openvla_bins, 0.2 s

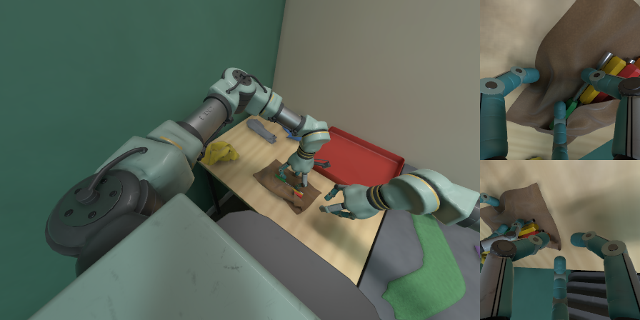R 299 153 536, -29 37 88, -18 88 -43, 33, tips 0 -25 147, 21 13 147, -22 12 147. L 223 78 680, -5 67 74, 29 72 -63, 58, tips 0 40 145, 34 -19 145, -28 -17 144. Base. Camera 592, 0 -64 -77

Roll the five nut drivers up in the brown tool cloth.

128 128 128 128 128 128 60 128 128 128 128 128 128 128 128 128 127 130 126 128 128 128 147 128 128 128 128 128 128 128 128 128 128 128 128
